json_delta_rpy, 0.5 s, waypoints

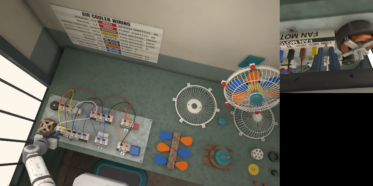R 359 351 65, 53 0 -85, 2 100 1, 11. Base. Camera 362 -116 1255, 26 6 -96, 24 -97 0

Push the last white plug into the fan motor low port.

{"arm": {"position": {"x": 15.7, "y": 0.3, "z": -7.1}, "grip": 0.00}, "base": {"forward": -0.3, "left": 0.0, "turn_left": 0.0}}
